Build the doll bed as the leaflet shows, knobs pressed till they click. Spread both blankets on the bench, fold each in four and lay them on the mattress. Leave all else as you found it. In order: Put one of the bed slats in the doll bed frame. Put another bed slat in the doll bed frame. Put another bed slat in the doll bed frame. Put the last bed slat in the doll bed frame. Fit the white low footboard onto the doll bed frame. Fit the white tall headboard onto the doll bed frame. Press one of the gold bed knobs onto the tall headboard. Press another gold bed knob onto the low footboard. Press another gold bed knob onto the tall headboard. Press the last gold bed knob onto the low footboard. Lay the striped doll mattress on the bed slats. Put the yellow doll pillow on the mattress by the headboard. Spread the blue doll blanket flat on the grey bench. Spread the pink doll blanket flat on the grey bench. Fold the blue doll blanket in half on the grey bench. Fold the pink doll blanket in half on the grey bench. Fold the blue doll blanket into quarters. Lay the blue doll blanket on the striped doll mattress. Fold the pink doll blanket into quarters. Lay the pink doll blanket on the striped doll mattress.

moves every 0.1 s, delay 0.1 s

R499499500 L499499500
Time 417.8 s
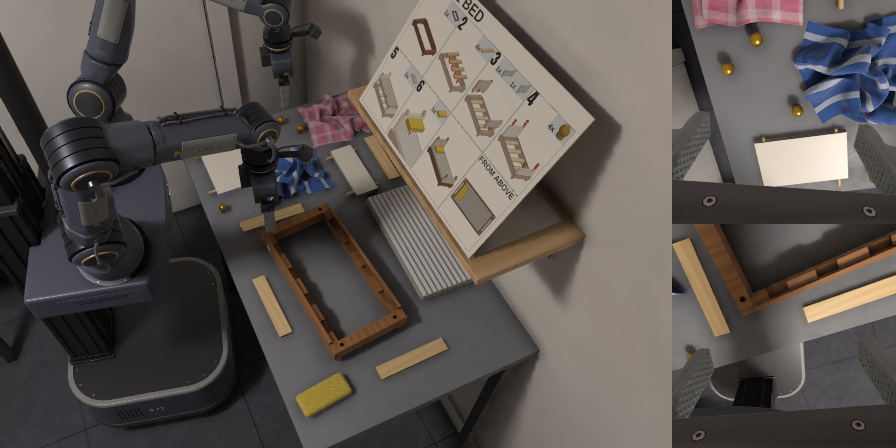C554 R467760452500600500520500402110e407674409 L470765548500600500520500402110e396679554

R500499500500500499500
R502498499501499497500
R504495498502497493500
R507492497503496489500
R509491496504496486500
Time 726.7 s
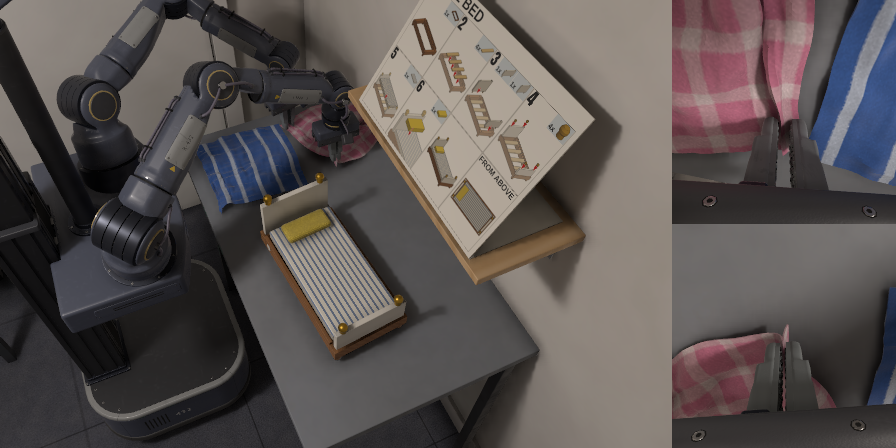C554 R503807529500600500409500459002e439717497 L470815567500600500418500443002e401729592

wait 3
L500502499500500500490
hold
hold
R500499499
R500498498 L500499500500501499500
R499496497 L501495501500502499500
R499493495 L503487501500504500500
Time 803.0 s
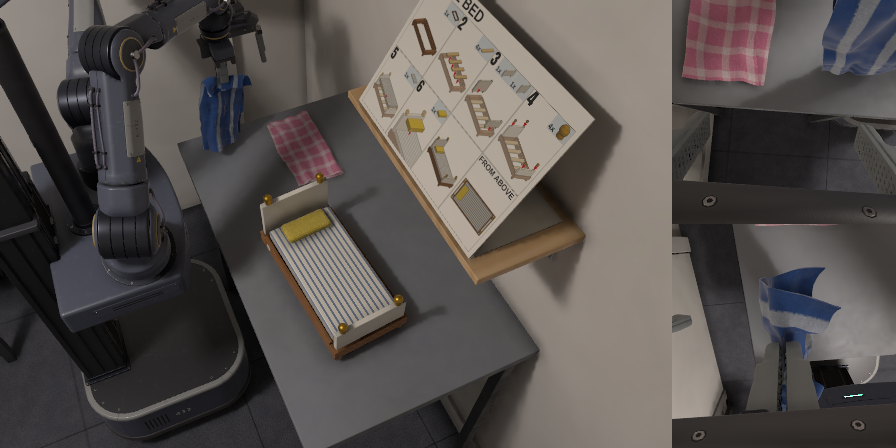C554 R435759549500600500541500409003e402684479 L441774579519588457409500459110e352719599

hold
hold
hold
hold
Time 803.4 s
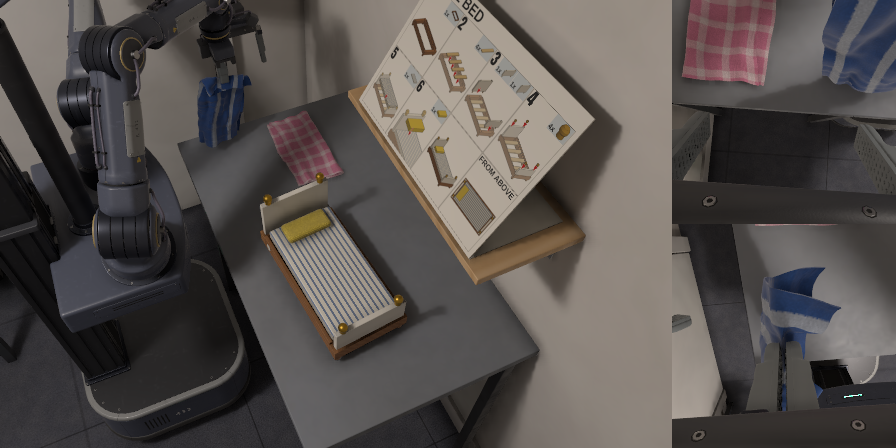C554 R435759549500600500541500409003e402684479 L441774579519588457409500459110e352719599

hold
hold
hold
hold
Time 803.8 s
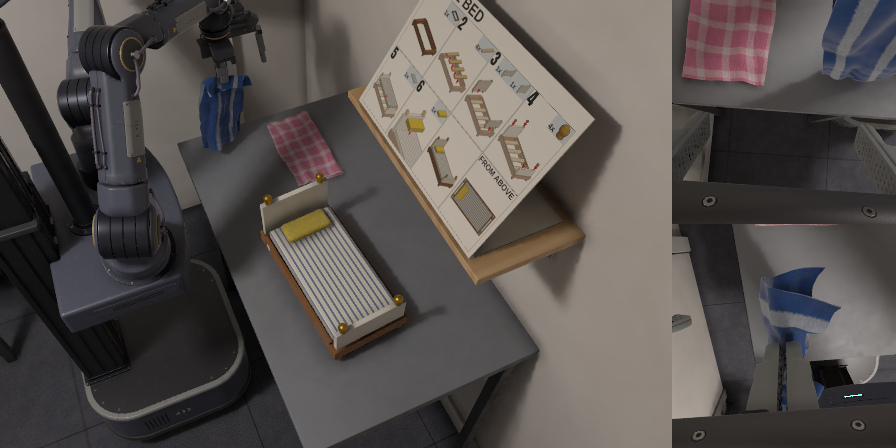C554 R435759549500600500541500409003e402684479 L441774579519588457409500459110e352719599

hold
hold
hold
hold
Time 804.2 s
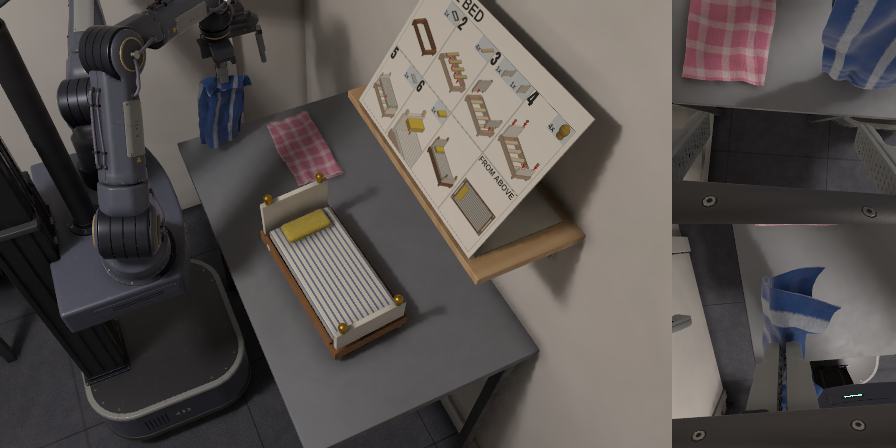C554 R435759549500600500541500409003e402684479 L441774579519588457409500459110e352719599

hold
hold
hold
hold
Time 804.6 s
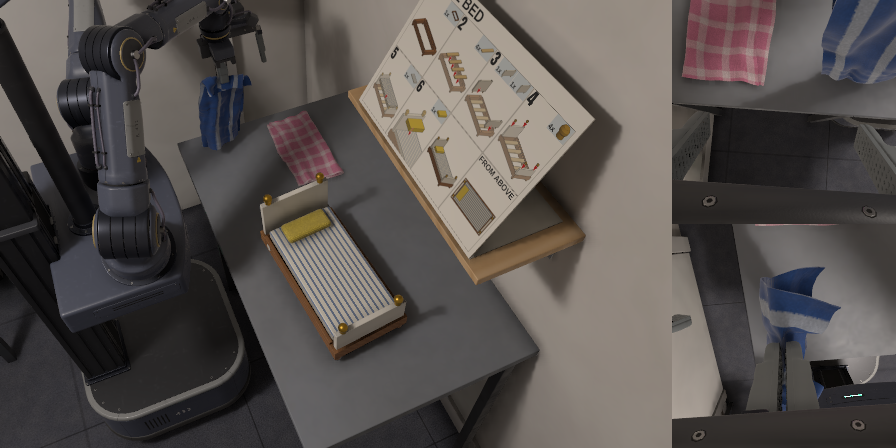C554 R435759549500600500541500409003e402684479 L441774579519588457409500459110e352719599

R500501497
R501504496
R502508494
R503511492
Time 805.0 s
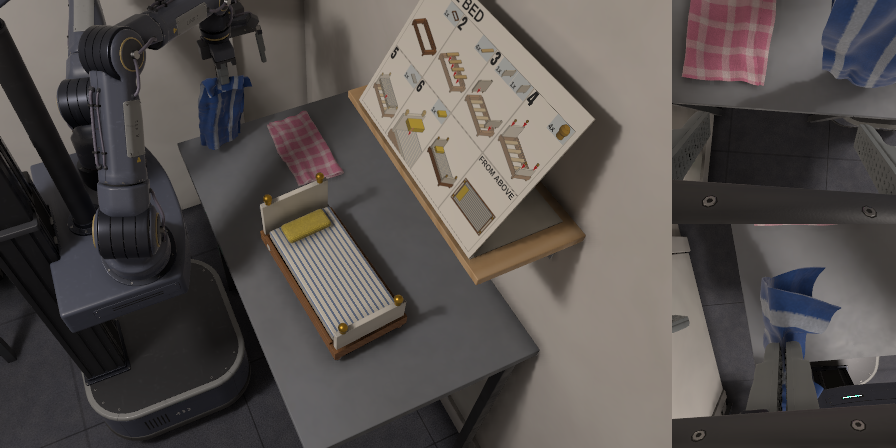C554 R435760548500600500541500409003e402684479 L441774579519588457409500459110e352719599

R505513489
R506515486501500500500
R506516484502500501500
R506517482502500501500
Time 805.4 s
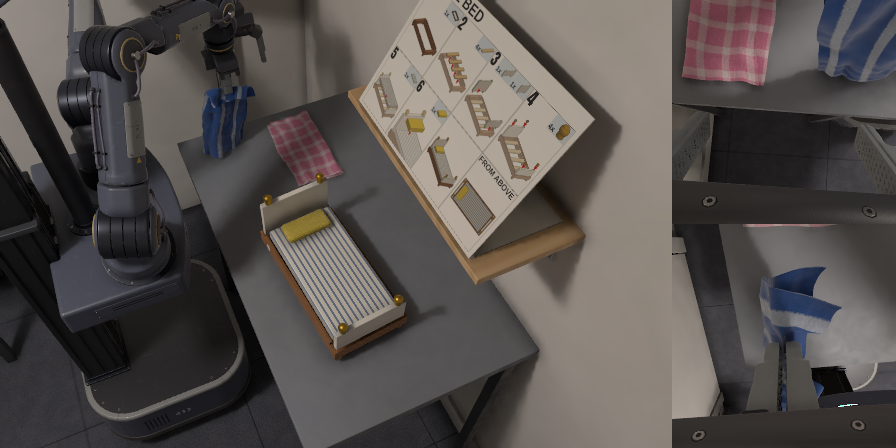C554 R437765545500600501541500409003e403683478 L441774579519588457409500459110e352719599

R507518480502500501500
R507518480503500501500
R507518479503500501500
R507517480503500501500
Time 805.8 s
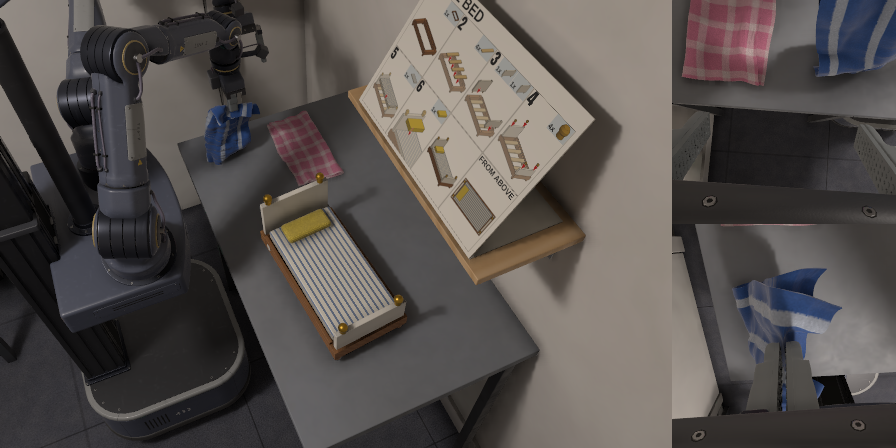C554 R440773537498600504542504409003e405680474 L441774579519588457409500459110e352719599

R507518479502500501500
R507518479502500501500
R506518480
R507518480
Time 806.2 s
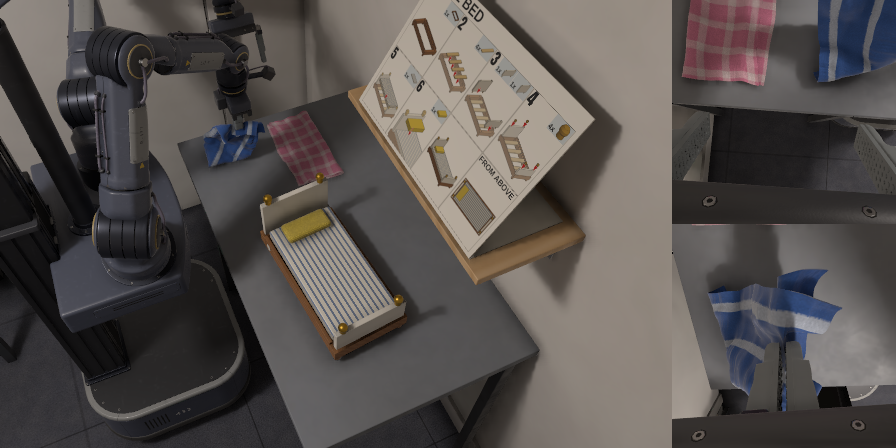C554 R443781529496600508542508409003e410679470 L441774579519588457409500459110e352719599

R507519480e505501501
R507519480
R506519480
R506518480
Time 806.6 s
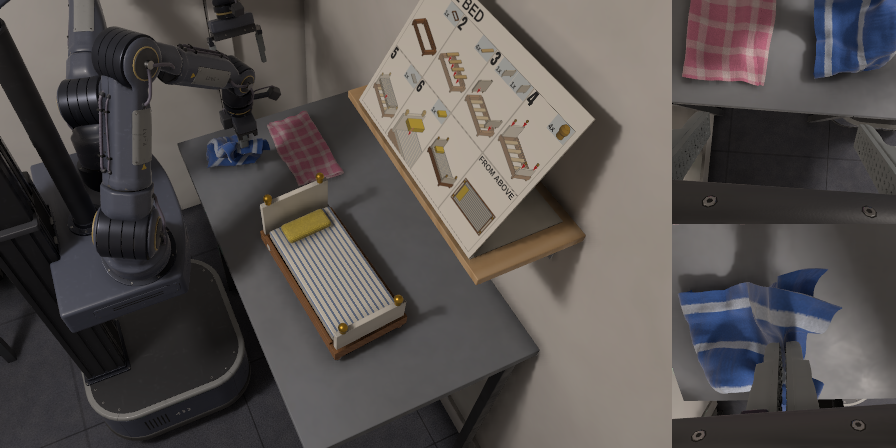C554 R446789521496600508542508409003e412679470 L441774579519588457409500459110e352719599

R507519479
R507519480
R507519480
R506518480
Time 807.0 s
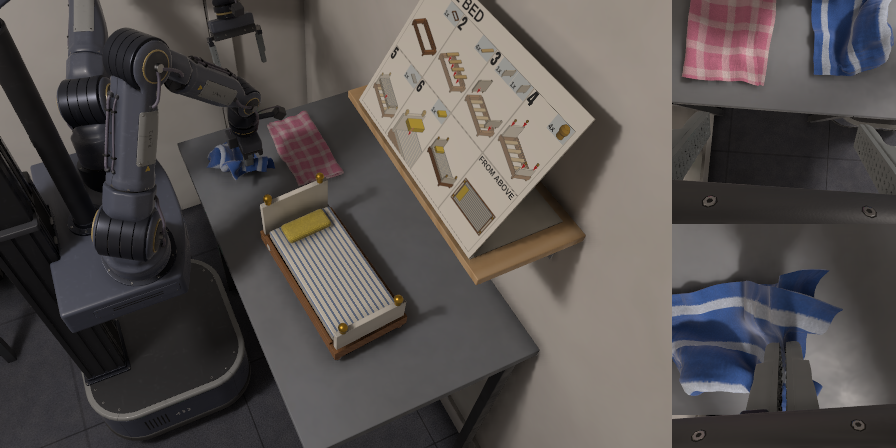C554 R449798513496600508542508409003e418680470 L441774579519588457409500459110e352719599

R506517481
R506516482
R506514483498501499500
R505512484497501499500
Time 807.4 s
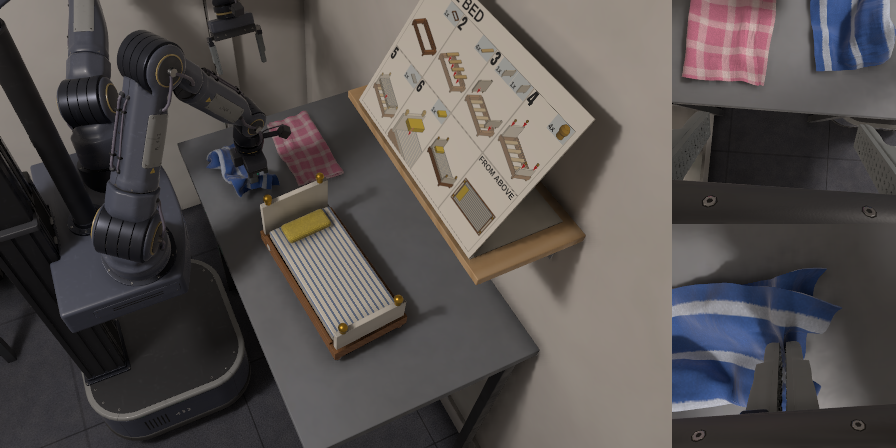C554 R452804507496600508542508409003e422681470 L441774579519588457409500459110e352719599

R505510486497500498500
R505510486497500498500
R505509487497500499500
R505509487497500499500
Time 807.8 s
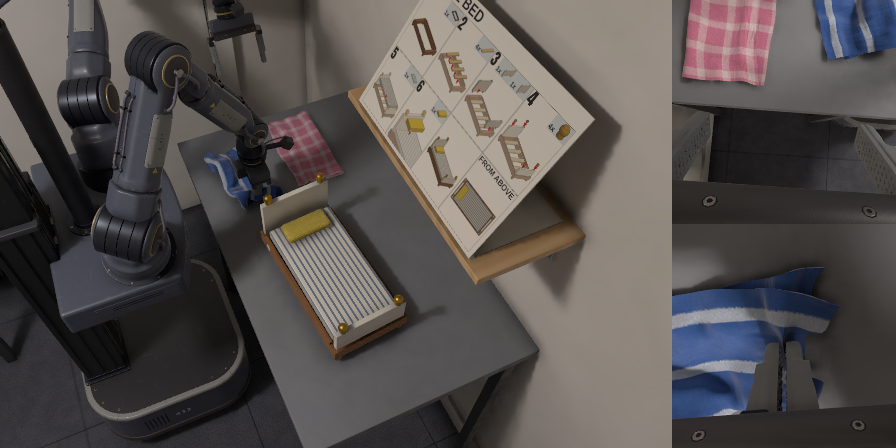C554 R454809500499600503541503409003e424684473 L441774579519588457409500459110e352719599

R504508489498500499500
R502507491499500499500
R501506494
R501506496
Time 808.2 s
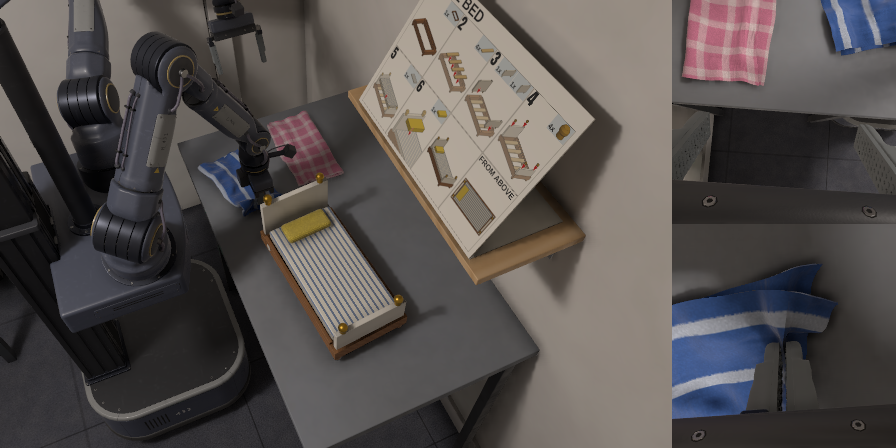C554 R456813497500600500541500409003e426685474 L441774579519588457409500459110e352719599

R501505498
R500504498
R500503498
R500502498
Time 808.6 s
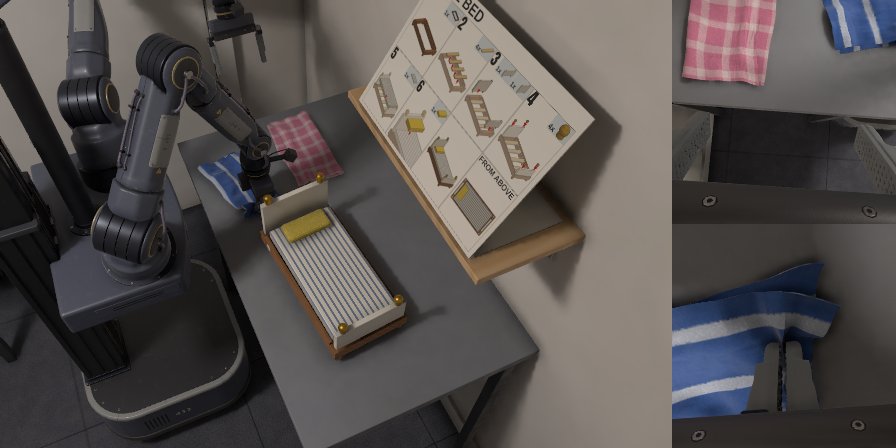C554 R456815496500600500541500409003e428686475 L441774579519588457409500459110e352719599

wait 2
R500502498500500500510
R500502498500500500507
R500501498500500500512
R500502497
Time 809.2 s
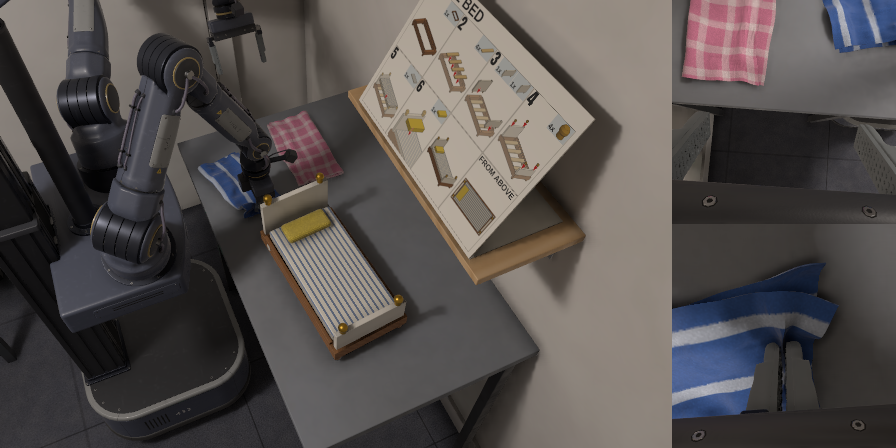C554 R456815496500600500541500409012e428686475 L441774579519588457409500459110e352719599

R500501496500500500508
R501501495
R501502496500500500516
R501501496
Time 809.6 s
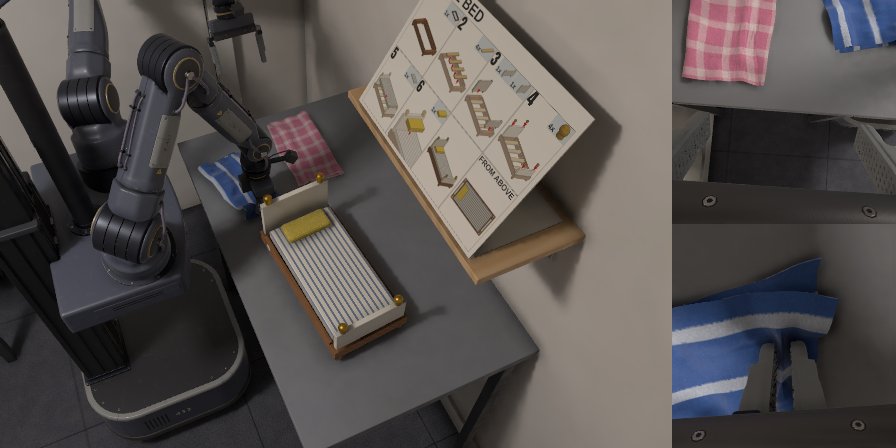C554 R457815495500600500541500409010e428686474 L441774579519588457409500459110e352719599

R500501496500500500522
R501502495
R500501495500500500522
R500501495
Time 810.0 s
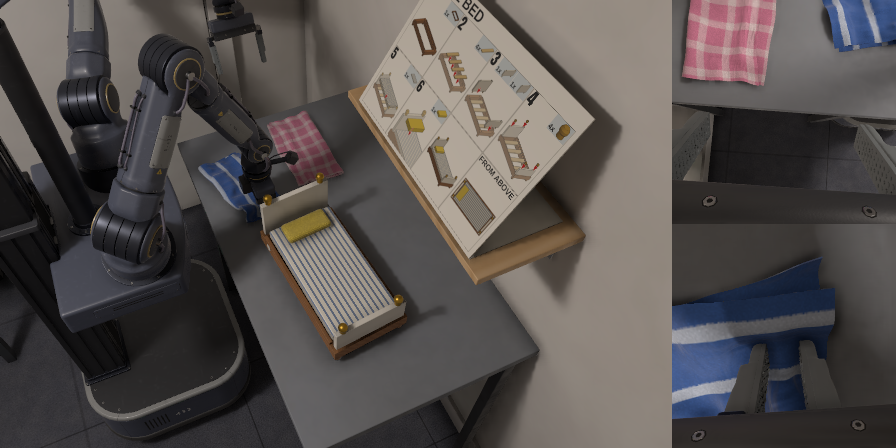C554 R457815494500600500542500409036e429686474 L441774579519588457409500459110e352719599

R500501496
hold
hold
hold
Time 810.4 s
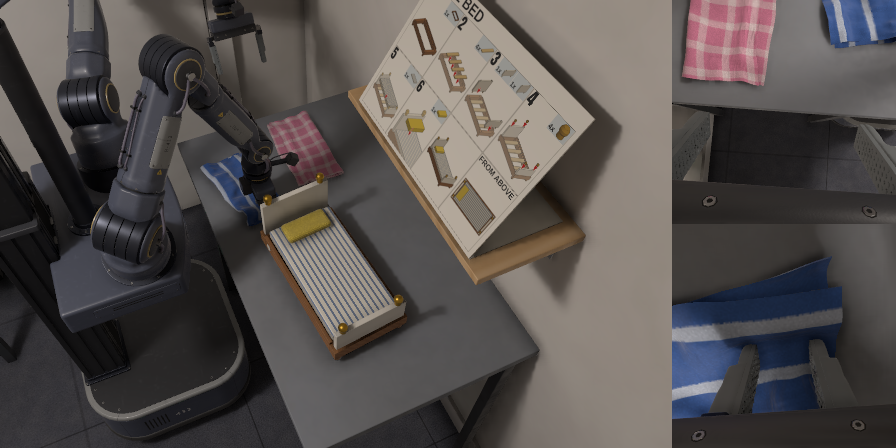C554 R457815493500600500542500409037e429686473 L441774579519588457409500459110e352719599

R500499498
R500497498
R500492499
R499487499
R499483500
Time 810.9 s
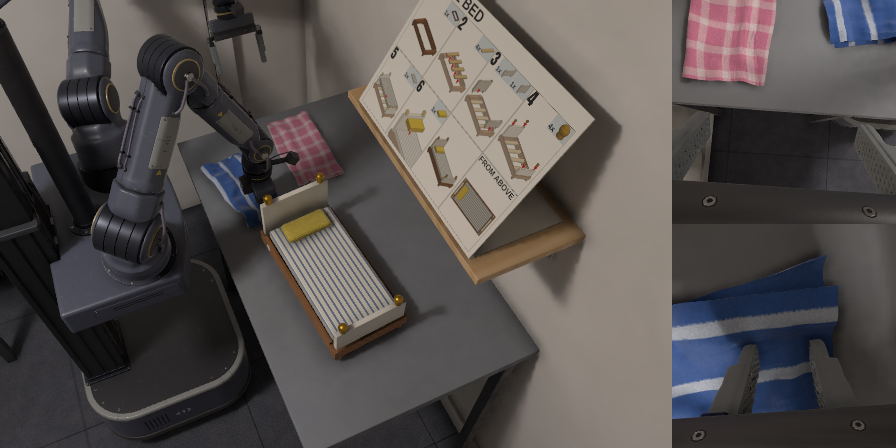C554 R458812493500600500542500409037e427684472 L441774579519588457409500459110e352719599

R497483501
R494482505500498500500
R490482509500497500500
R485481514500496500500
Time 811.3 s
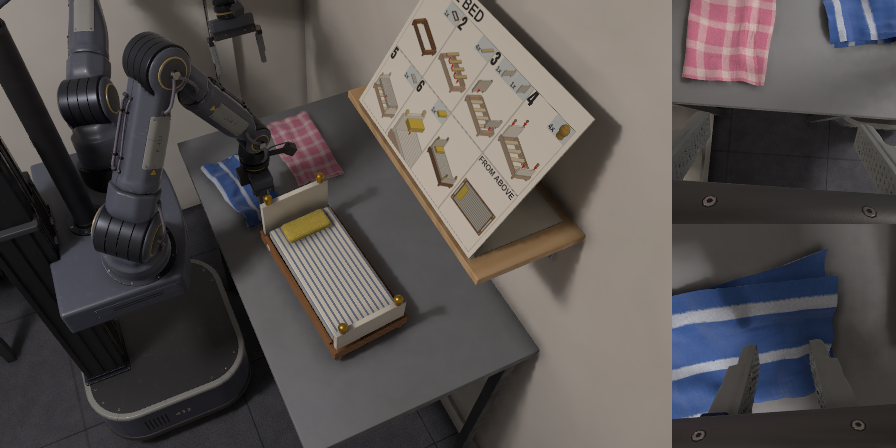C554 R455805495500600500543500410037e422680468 L441774579519588457409500459110e352719599

R482481517500495500500
R480483520500494500500e478496502
R479487522500493500500
R479492522500493500500
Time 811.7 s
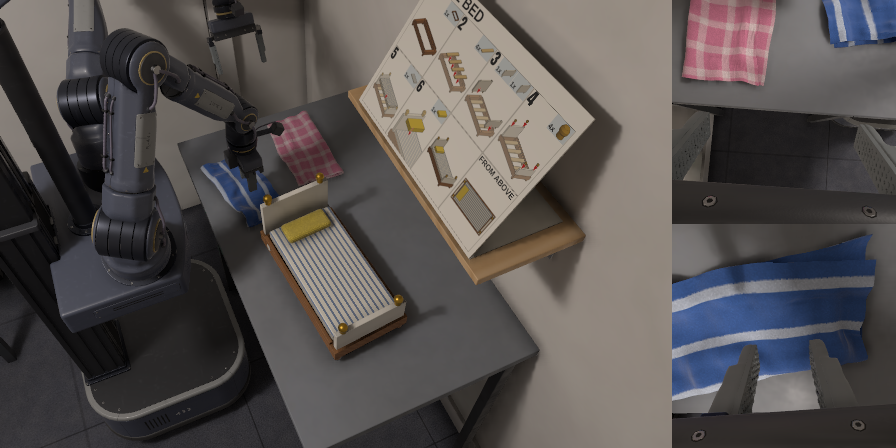C554 R449799502500600500550500413037e415678468 L441774579519588457409500459110e352719599

R480495521500493500500
R484497516500494500500
R489498510500496500500
R495498505
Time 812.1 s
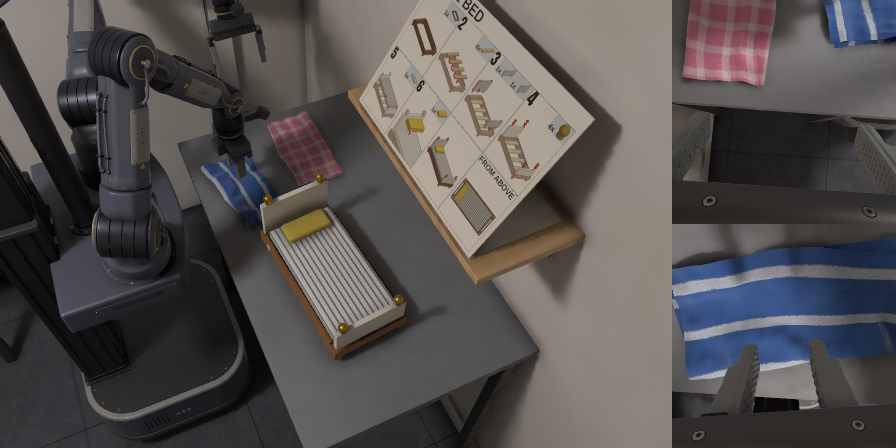C554 R441797511500600499558499418037e409679470 L441774579519588457409500459110e352719599

R498499501
hold
hold
R500502498
R501505498
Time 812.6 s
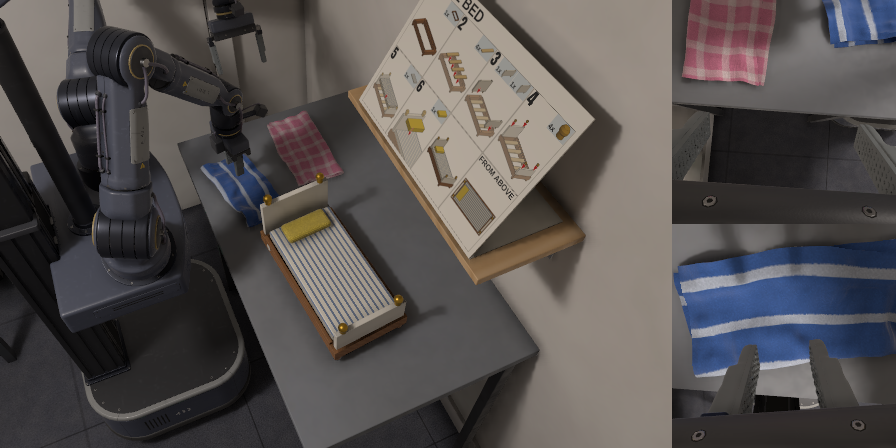C554 R441797511500600499558499418037e409679471 L441774579519588457409500459110e352719599

R503510497500501500500
R505513497
R506516496500502500500
R506517496501502500500
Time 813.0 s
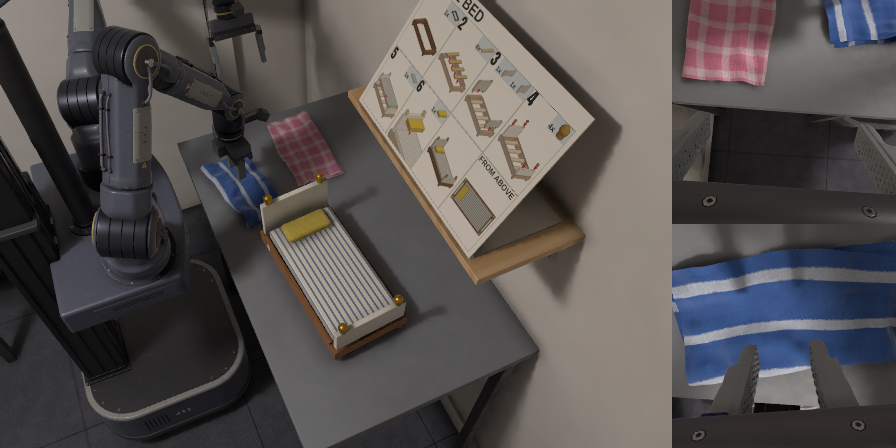C554 R442801511500600499557499418037e411680473 L441774579519588457409500459110e352719599

R506517495501502500500
R506517496500502500500
R505517497
R504515497500501500500
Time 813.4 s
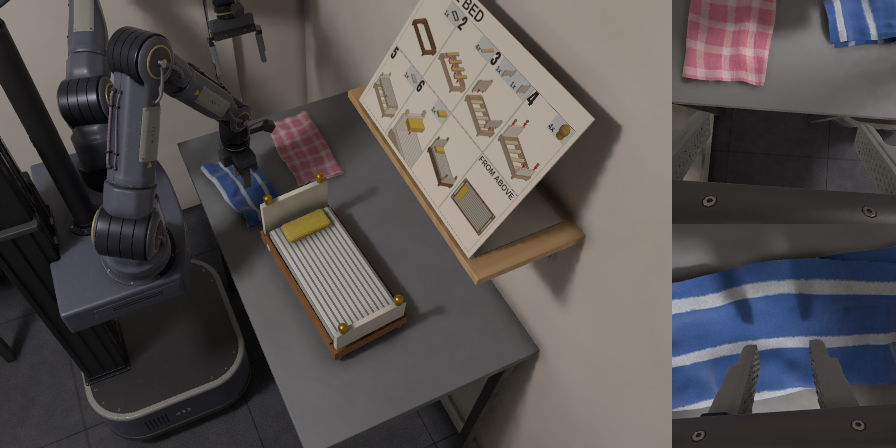C554 R445808509500600500555500416037e415684477 L441774579519588457409500459110e352719599

R503513497
R501511498
R500508499
R500506499
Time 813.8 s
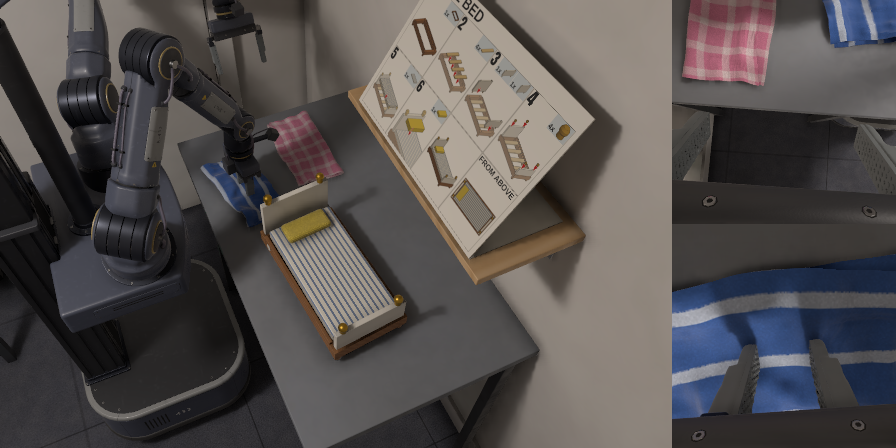C554 R446814509500600500554500416037e419687480 L441774579519588457409500459110e352719599

R500503499
R500502499
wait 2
R500502499500500500494
hold
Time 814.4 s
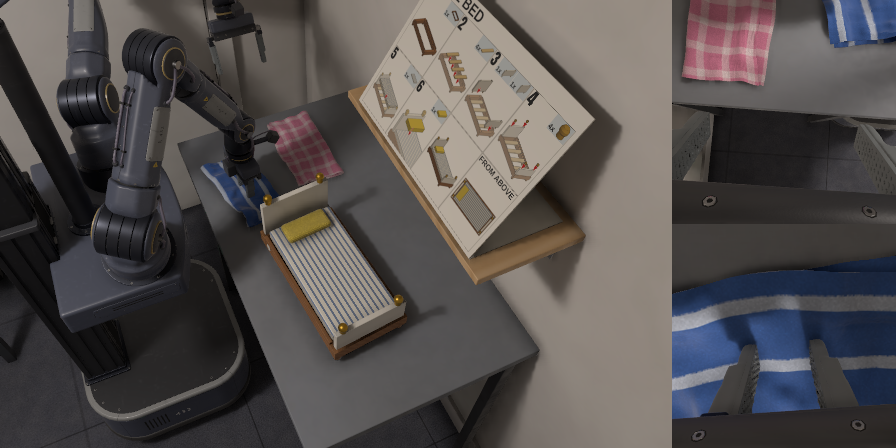C554 R446815509500600500554500416037e420688481 L441774579519588457409500459110e352719599

R500502499500500500494
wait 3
R499502499500500500495
hold
hold
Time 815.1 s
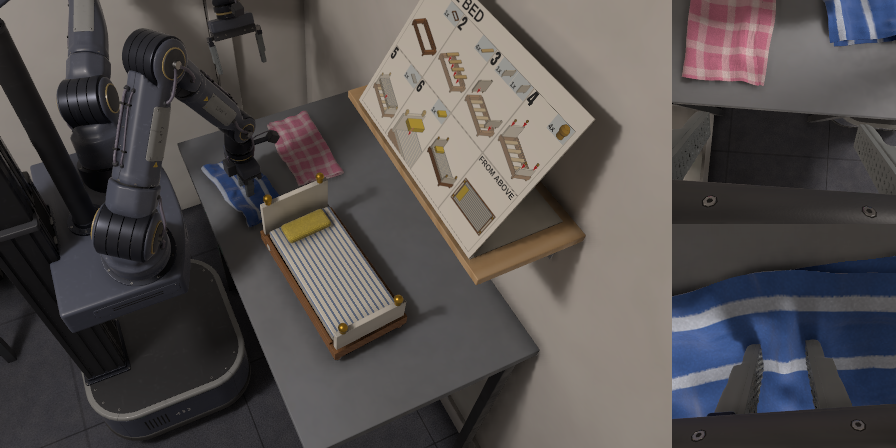C554 R446815509500600500554500416031e420688481 L441774579519588457409500459110e352719599

hold
R500502498
hold
R500502498500501500495
hold
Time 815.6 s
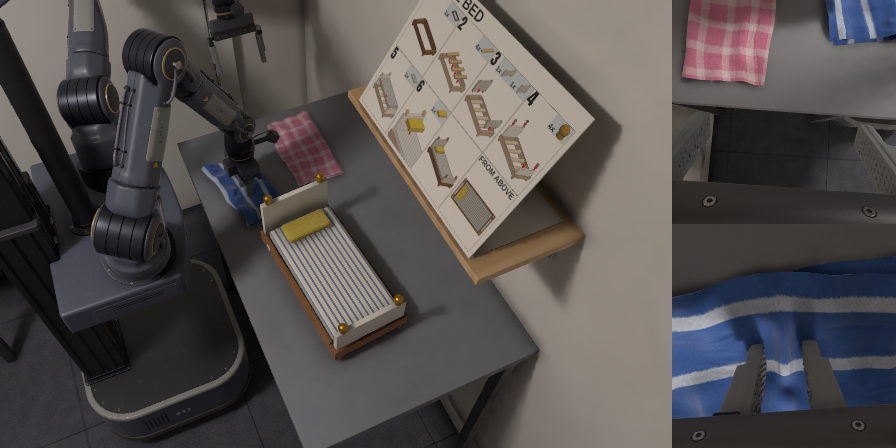C554 R446815509500600500554500416027e420688481 L441774579519588457409500459110e352719599

hold
hold
R499502498500500500495
hold
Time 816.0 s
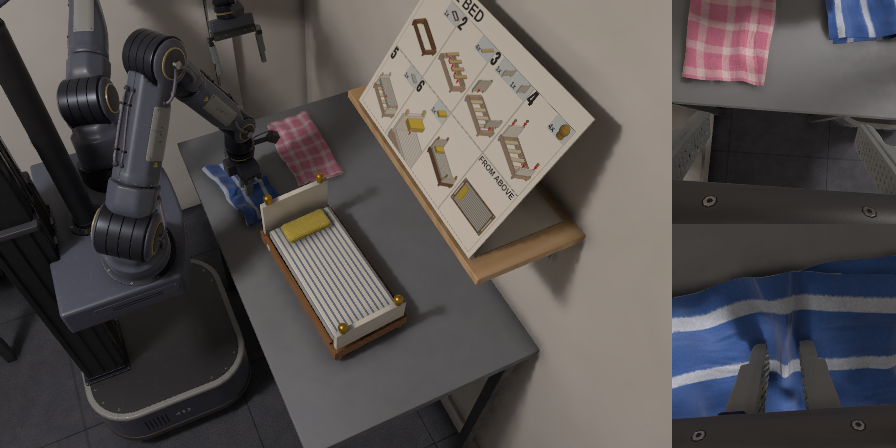C554 R446815509500600500553500415018e420688481 L441774579519588457409500459110e352719599

hold
hold
R499502498500500500495
hold
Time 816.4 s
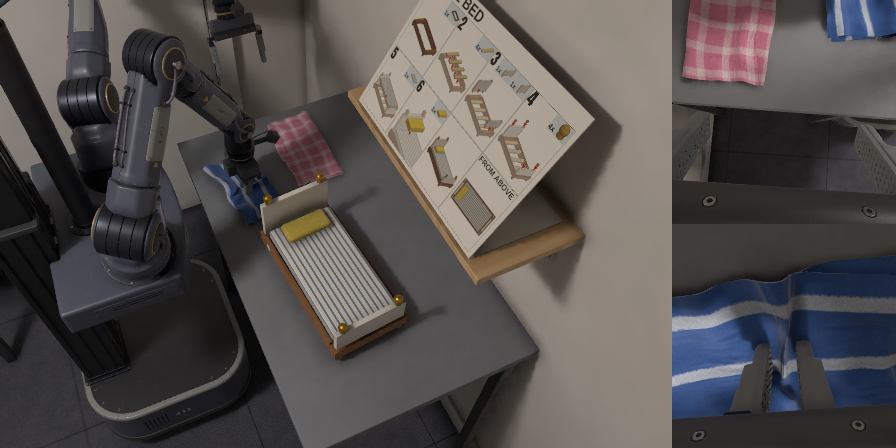C554 R446815509500600500553500415013e419688481 L441774579519588457409500459110e352719599

hold
hold
R499502499500500500496
hold
hold
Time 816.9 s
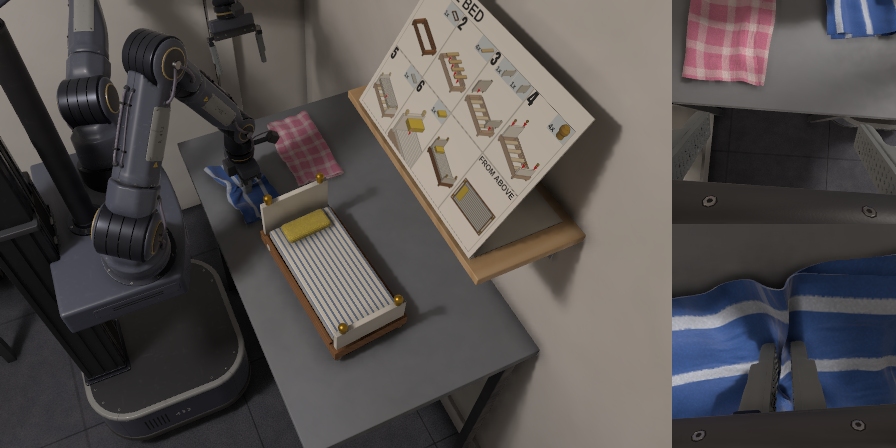C554 R446815509500600500554500416010e419688481 L441774579519588457409500459110e352719599

hold
R500502498500500500495
R500502498500500500495
hold
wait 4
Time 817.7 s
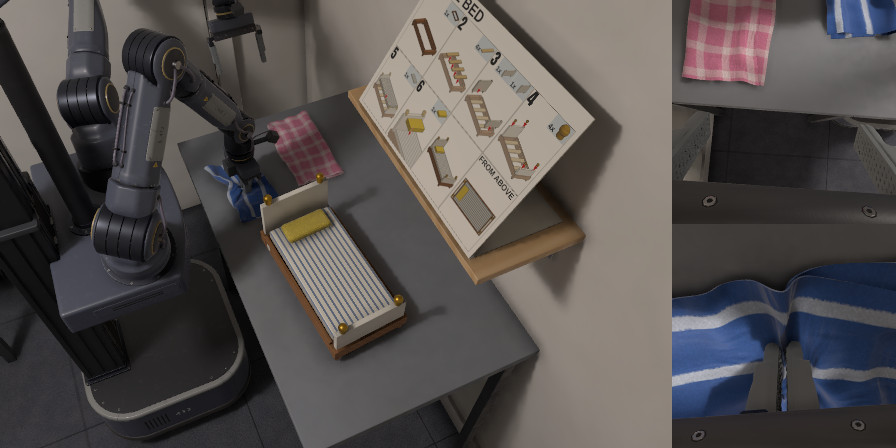C554 R446815509500600500554500416004e419688481 L441774579519588457409500459110e352719599

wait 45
R499500498
R499498498
R499494498
R500489499
R500486499
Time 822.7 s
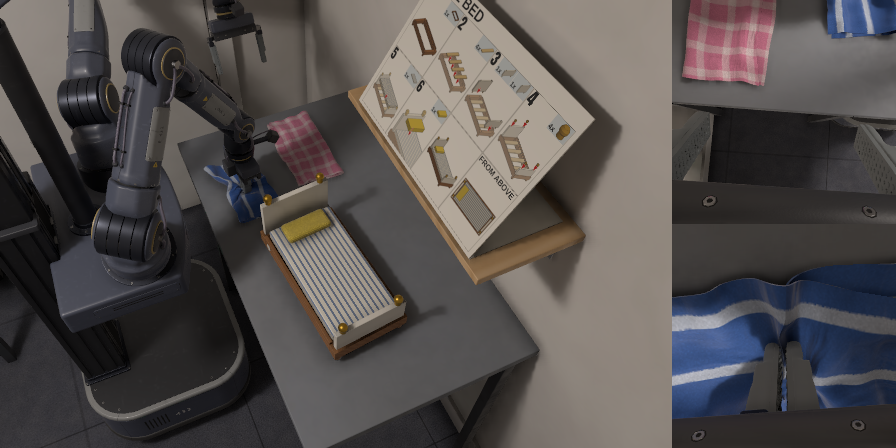C554 R446814509500600500554500416003e419687480 L441774579519588457409500459110e352719599

R500484500
R501481500
R502477500
R502475500
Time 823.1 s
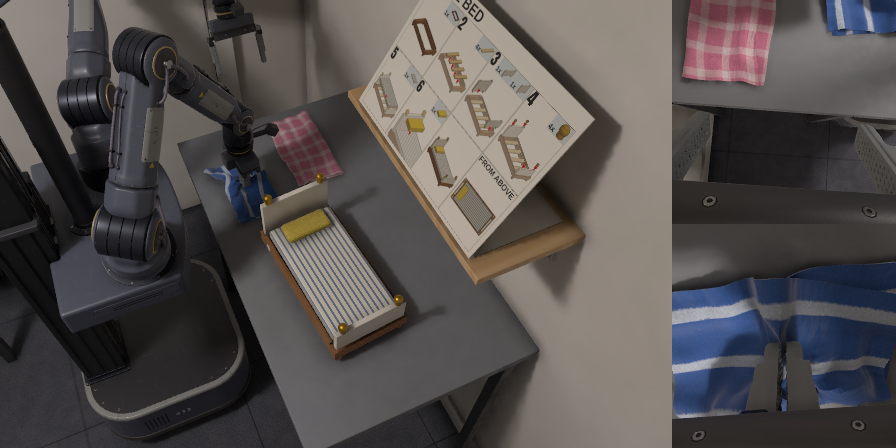C554 R446808509500600500554500416003e416684477 L441774579519588457409500459110e352719599

R503473500
R503473499
R503473500e490491487
R503473500
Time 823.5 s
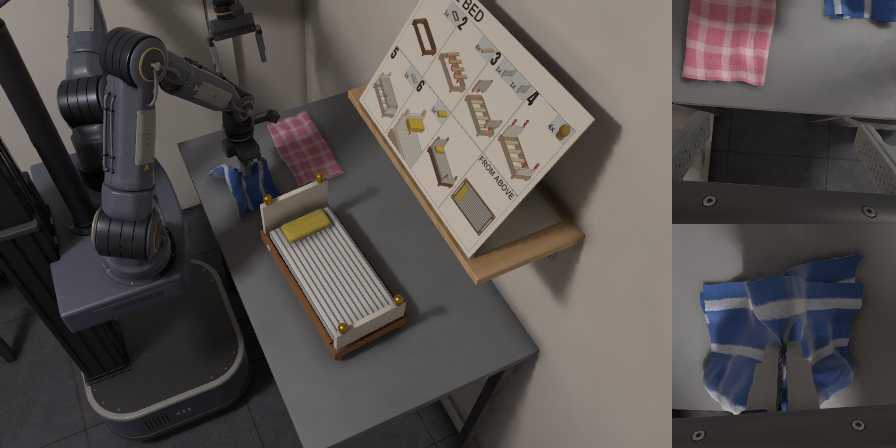C554 R447797509500600500553500416003e413679470 L441774579519588457409500459110e352719599

R503473500
R503474500
R503476500
R502481499
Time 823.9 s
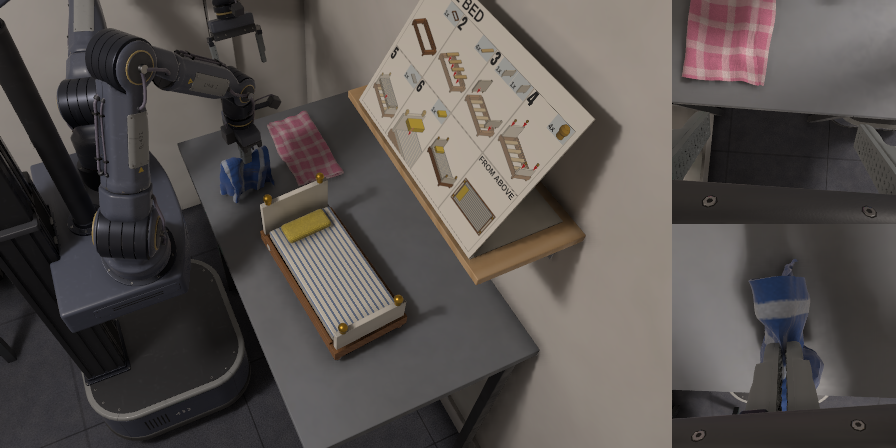C554 R449786510500600500554500416003e410676464 L441774579519588457409500459110e352719599

R501487499
R500494499
hold
hold
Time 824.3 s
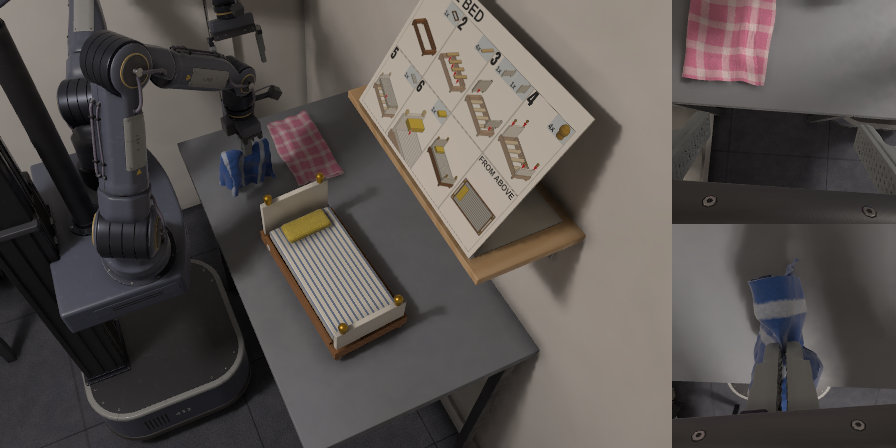C554 R450780510500600500554500416003e410675461 L441774579519588457409500459110e352719599

R499500499
hold
hold
hold
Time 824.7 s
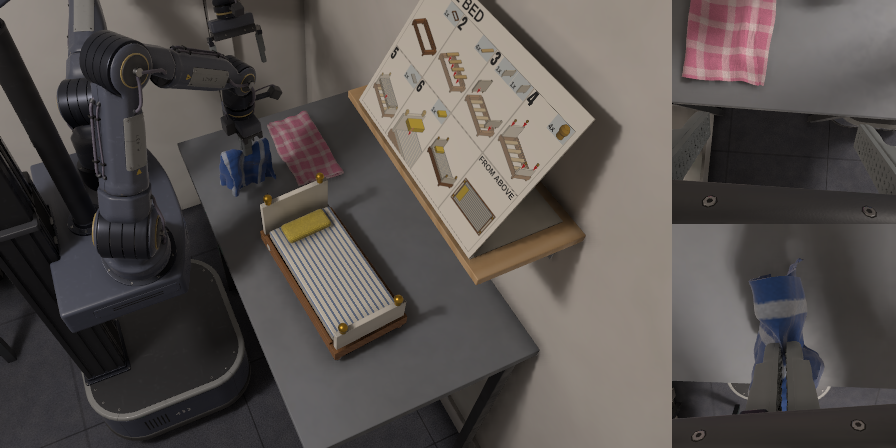C554 R449780510500600500554500416003e410675461 L441774579519588457409500459110e352719599

hold
hold
hold
hold
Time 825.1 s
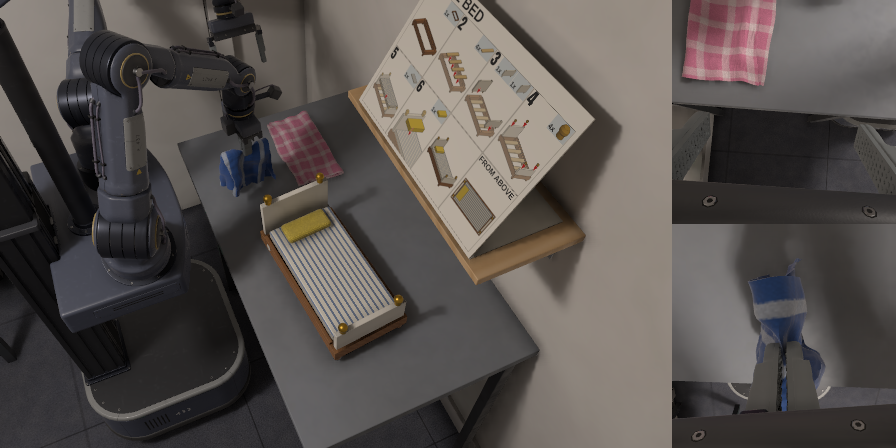C554 R449781510500600500554500416003e410675461 L441774579519588457409500459110e352719599

hold
hold
hold
hold
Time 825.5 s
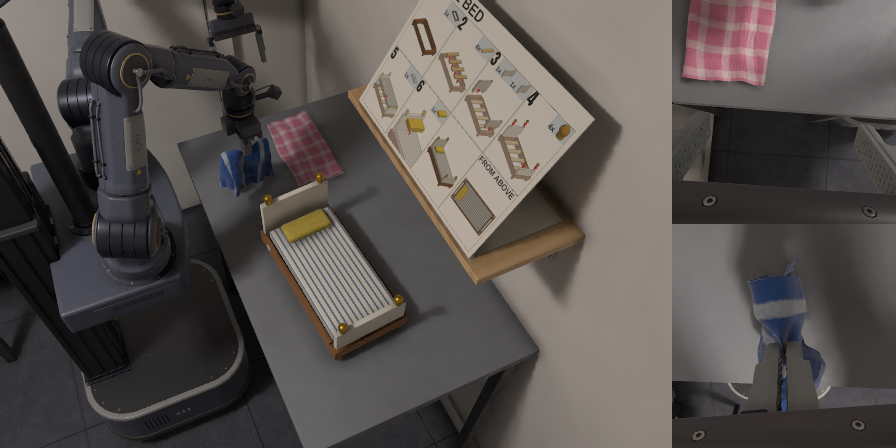C554 R449781510500600500554500416003e410675461 L441774579519588457409500459110e352719599

hold
hold
hold
hold
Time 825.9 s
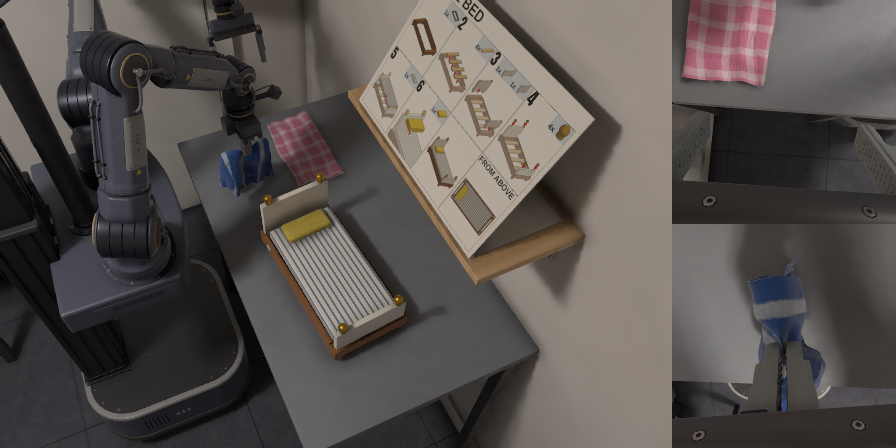C554 R449781510500600500554500416003e410675461 L441774579519588457409500459110e352719599

hold
hold
R501495498500502500500
R503489498500504500500
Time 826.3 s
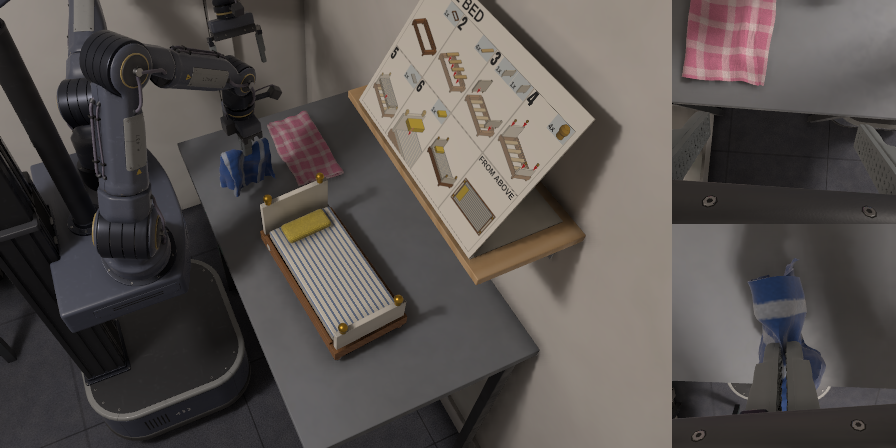C554 R449780510500600500553500415003e409674461 L441774579519588457409500459110e352719599

R506479498500508500500
R508472498500512500500
R510467497500514500500
R510466497500515500500
